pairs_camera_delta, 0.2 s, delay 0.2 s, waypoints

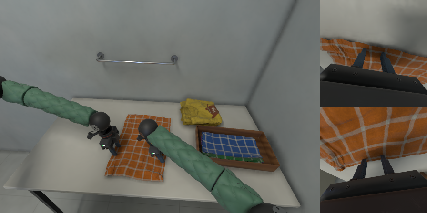R 14 256 827, 32 76 57, 15 -63 76, 41. L -231 229 852, 19 77 60, 15 -63 76, 42. Base. Camera 745, 2 -77 -64

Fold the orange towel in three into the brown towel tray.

R: position x=+0 y=+3 z=+3 rotation rx=-0.1 ry=-0.6 rz=-0.5 | L: position x=+0 y=+5 z=+4 rotation rx=-0.1 ry=-0.8 rz=-0.1 grip=-1 | base forward=+0 left=+0 turn_left=+0.0
